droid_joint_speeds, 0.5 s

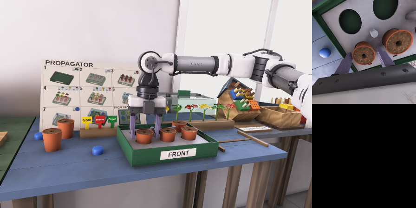R joints 17 101 -89 108 -79 87 -92, 614 292 65, -1 0 -100, 5 -100 0, 66. Torso joints 569. Base. Camera -7 375 301, 96 -17 -21, -16 -98 8

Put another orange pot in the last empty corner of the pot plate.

[-0.03, 0.11, 0.14, -0.09, 0.14, 0.12, -0.03, 0.31, 0.000, 0.000, 0.000, 0.000]
